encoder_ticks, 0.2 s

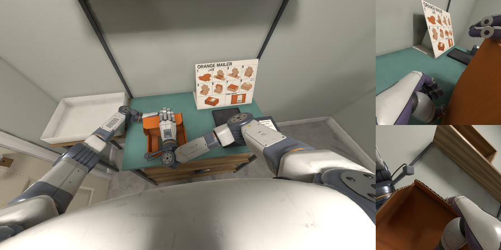R joints 52 8 -113 94 -41 -101 110, 511 54 1011, 83 1 -56, 56 1 83, 96, tips 15 -21 119, 21 112 121, 4 115 120, -13 115 117, -28 110 98. L joints 44 22 -54 44 114 -66 -37, 552 83 907, -54 -55 -64, -72 70 0, 20, tips 15 -29 124, 21 -64 125, 4 -64 126, -12 -65 121, -27 -67 109. Torso joints 871. Base. Head -9 57. Camera 118 -11 1568, 53 -8 -84, -15 -99 0
2644,2144,764,3114,1579,902,3303,96,15,-21,119,21,112,121,4,115,120,-13,115,117,-28,110,98,2544,2295,1433,2550,3347,1296,1625,20,15,-29,124,21,-64,125,4,-64,126,-12,-65,121,-27,-67,109,871,0,0,2048,1950,2700

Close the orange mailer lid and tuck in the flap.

2604,2140,779,3051,1487,918,3318,96,15,-25,116,21,119,115,4,121,116,-13,121,112,-28,117,93,2544,2295,1433,2549,3347,1295,1625,20,15,-29,124,21,-64,125,4,-64,126,-12,-64,121,-27,-67,109,871,0,0,2048,1950,2700
